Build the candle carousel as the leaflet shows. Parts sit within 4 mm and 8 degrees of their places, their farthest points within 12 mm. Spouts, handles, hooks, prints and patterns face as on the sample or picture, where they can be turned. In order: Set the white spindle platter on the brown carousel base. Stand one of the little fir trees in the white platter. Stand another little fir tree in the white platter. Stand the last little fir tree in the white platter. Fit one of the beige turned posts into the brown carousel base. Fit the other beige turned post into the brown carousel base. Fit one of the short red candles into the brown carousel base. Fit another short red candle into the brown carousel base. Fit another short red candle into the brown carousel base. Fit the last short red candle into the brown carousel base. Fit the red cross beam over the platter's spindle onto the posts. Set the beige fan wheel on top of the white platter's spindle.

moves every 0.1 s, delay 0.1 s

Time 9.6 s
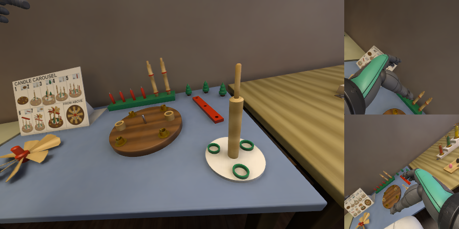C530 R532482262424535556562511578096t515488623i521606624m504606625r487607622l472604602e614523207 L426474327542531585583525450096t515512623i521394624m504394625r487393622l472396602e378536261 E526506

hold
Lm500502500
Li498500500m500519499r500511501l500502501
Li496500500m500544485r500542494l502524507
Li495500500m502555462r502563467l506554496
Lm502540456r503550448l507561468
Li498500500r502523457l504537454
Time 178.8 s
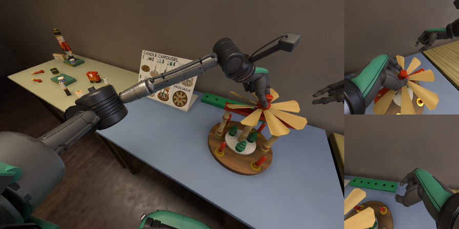C546 R624574331456582536563500577017t515524624i515569625m507543574r490540566l478539559e628546209 L574570324549581467441502419009t515471624i515438626m506455563r490457556l478458551e456560307 E515541

L498499497500480500500
L499499497500481500500
L500499499500487500500
hold
hold
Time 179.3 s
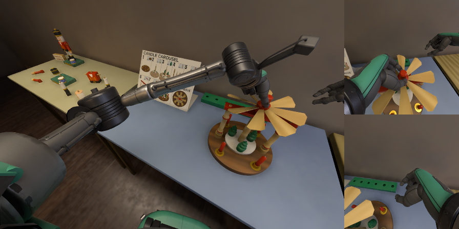C546 R624574331456582536563500577017t515524624i515569625m507543574r490540566l478539559e628546209 L574570323556581481465502406009t514471624i515438626m506455563r490457556l478458551e457560306 E515541

L499500500
hold
R497501496
R492504489500499500500
R484511480500497500500
R475518472499495499500
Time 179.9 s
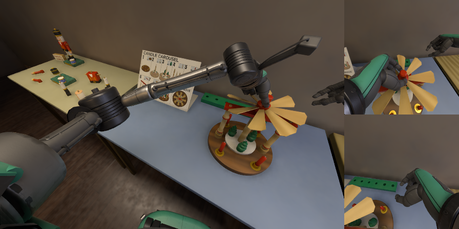C546 R622576328456582536563500578017t515524624i515569625m507543574r490540566l478539559e628544205 L574570323556581482466502406009t514471624i515438626m506455563r490457556l478458551e457560306 E515541

R470524465499493499500
R471527462499492499500
R474529460499492499500
R477531459499493499500 Lt503486496
R476531460499493499500
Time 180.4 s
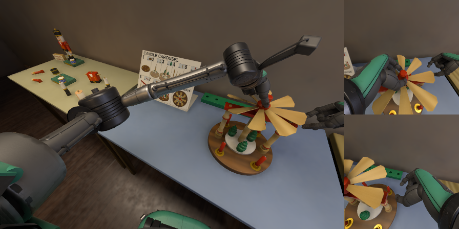C546 R610587312454583530554499584017t515524624i515569625m507543574r490540566l478539559e627532193 L574570324556581482466502406009t514471624i515438626m506455563r490457556l478458551e457560306 E515541

R472530462499492499500
R464526468499492499500
R456519476499493499500
R451513488499493498500
R451511499499493498500
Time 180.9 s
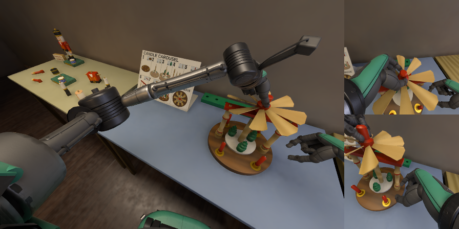C546 R594601295453585524543499590017t515524624i515569625m507543574r490540566l478539559e624524187 L574570324556581482466502406009t515471624i515438626m506455563r490457556l478458551e457560306 E515541

R461511507500494499500
R476513511500496499500
R489513512
R494512511499498500500
R495511510
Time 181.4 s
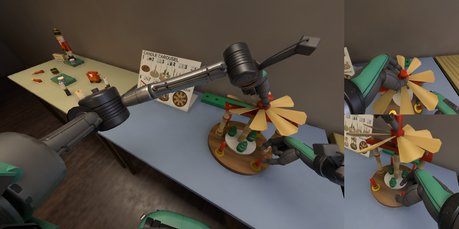C546 R577607297453586519536499593017t515524624i515569625m507543574r490540566l478539559e627536194 L574570323556581482466502406009t515471624i515438626m506455563r490457556l478458551e457560306 E515541

R495510510500499500500
R497508508
R498506506
R499503503
R499501501
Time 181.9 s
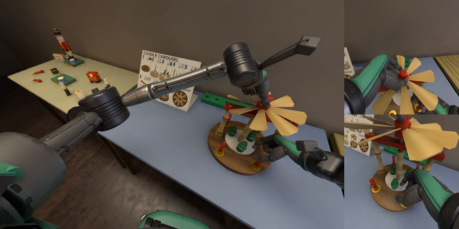C546 R575612302452586518534499594017t515524624i515569625m507543574r490540566l478539559e627543199 L574570323556581482466502406009t515471624i515438626m506455563r490457556l478458551e457560306 E515541

hold
hold
R498503503
R497506507 L500500500
R496507508 L500501500
R495504506
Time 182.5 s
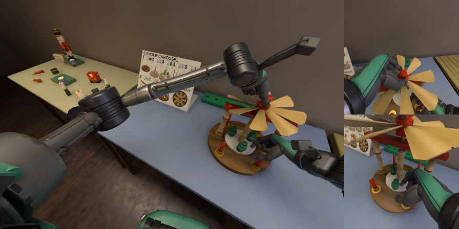C546 R574613303452586518534499594017t515524624i515569625m507543574r490540566l478539559e628545200 L574570324556581482466502406009t515471624i515438626m506455563r490457556l478458551e457560306 E515541

R495502503 L500501499500496500500
R496500502 L499500499500493500500
R497500501 L500500498500492500500
L500500499500493500500
hold
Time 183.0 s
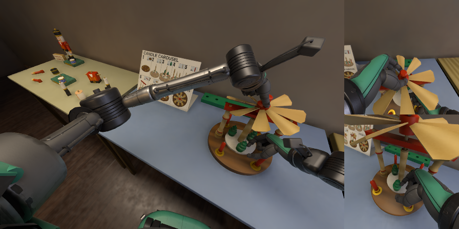C546 R572615305453586518534499594017t515524624i515569625m507543574r490540566l478539559e627548203 L574570323557581487474503403009t515471624i515438626m506455563r490457556l478458551e459561306 E515541

hold
hold
R504498498 L500501500t502489497i502511497
R508496495 Lt500496499i500504499
R508493492 Lt500501500i500499500
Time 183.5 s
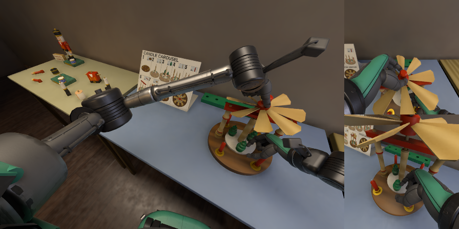C546 R573615305452586518534499594017t515524624i515569625m507543574r490540566l478539559e627547202 L574570323558581488477503403009t515471624i515438626m506455563r490457556l478458551e459561306 E515541

R505492491 Li500499500
R505489489 Lt500502500i500498500
R506486488 Lt500502500i500498500
R506485487500502500500 Lt500506500i500493500m500500502r500501501l500501501
R506487488500504500500 L499499500t500509500i500490500r500500503l500501504
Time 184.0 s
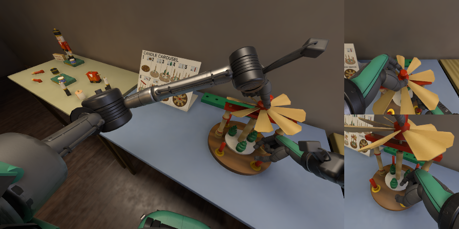C546 R576610300453586518534499594017t515524624i515569625m507543574r490540566l478539559e627540197 L574571323558581488477502403013t515474624i515436626m506455563r490457556l478458551e459561306 E515541

R506488489501504501500 L495493500t500506500m500501507r500502506l500501503e496494503
R507489490501504501500 L490486502m500502508r500501503l501501505
R511493494500504501500 L484478503m500501507r500503504l501501504
R516497498500505501500 L480472504499500501500m500500504r500502503l501501504
R522499500500507501500 L477463505m500499502r500501503
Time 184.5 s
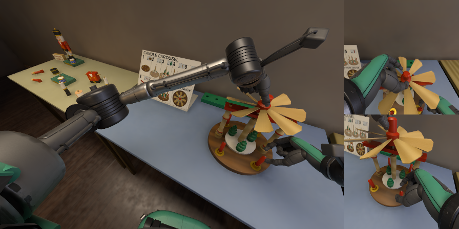C547 R580604295453586522541499591017t515524624i515569625m507543574r490540566l478539559e626531190 L570566324558581488477503403025t515481624i515426626m506457572r490459562l478460557e456558307 E515541

R528500501501508501500 L476456507m500499502r500500502
R538504505501511502500 L475453507500500501500l500500501
R547507510502514502500 L475453507r500499501e490474505
R552508514502516502500 L477455506499500501500r500499501
R552508517502517502500 L480460506499500501500
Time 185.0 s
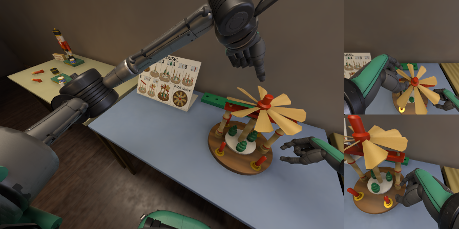C546 R596605297455584531555499583017t515524624i515569625m507543574r490540566l478539559e625529188 L558545327557581488477501403025t515481624i515425626m506456574r490460565l478461560e451549310 E515541

R551507520502517502500 L485470504
R549506522502516502500 L490480503
R540504520502511501500 L495490502
R530502516
R518500511
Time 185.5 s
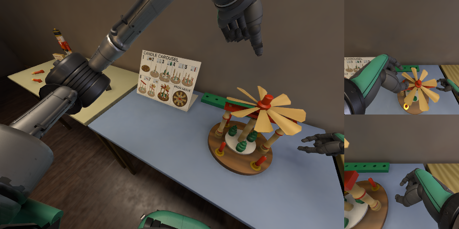C546 R621609307461581545575499566017t515524624i515569625m507543574r490540566l478539559e626535193 L551531329556582487477500403025t515481624i515425626m506456574r490460566l478461560e448542310 E515541

R511500506
hold
R501499501
hold
hold
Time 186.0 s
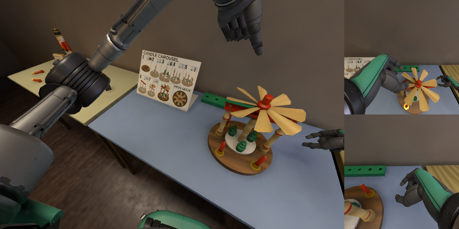C546 R626609311462581545575499566017t515524624i515569625m507543574r490540566l478539559e627537195 L551531329556582487477500403025t515481624i515425626m506456574r490460566l478461560e448542310 E515541

R500500500
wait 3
R500501500
hold
R500500499
hold
hold
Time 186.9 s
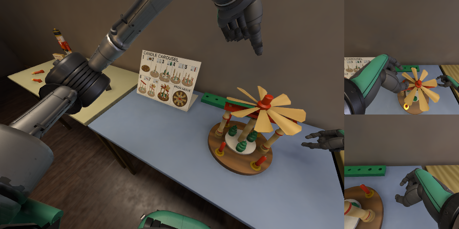C546 R626609311462581545576499566017t515524624i515569625m507543574r490540566l478539559e627537195 L551531329556582487477500403025t515481624i515425626m506456574r490460566l478461560e448542310 E515541

hold
hold
hold
hold
hold
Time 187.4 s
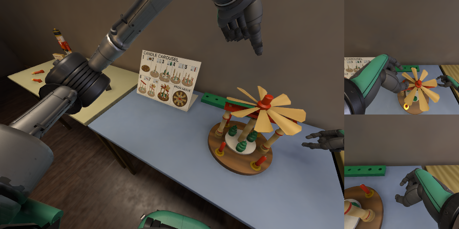C546 R627609311462581545576499566017t515524624i515569625m507543574r490540566l478539559e627537195 L551531329556582487477500403025t515481624i515425626m506456574r490460566l478461560e448542310 E515541

hold
hold
hold
hold
hold
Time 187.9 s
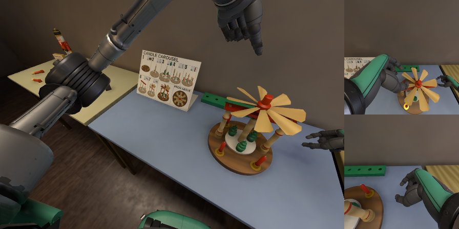C546 R627609311462581545576499566017t515524624i515569625m507543574r490540566l478539559e627537195 L551531329556582487477500403025t515481624i515425626m506456574r490460566l478461560e448542310 E515541

done
